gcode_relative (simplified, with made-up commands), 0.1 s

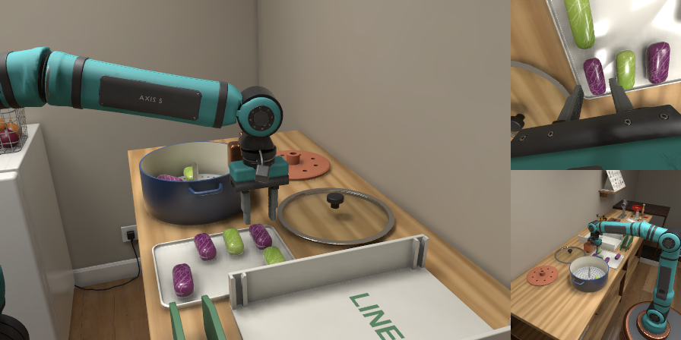R 617 -253 931, 0 1 -100, -97 25 0, 44. Camera 192 -942 1381, 48 79 -39, 85 -53 -2

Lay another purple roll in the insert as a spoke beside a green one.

G4 P0
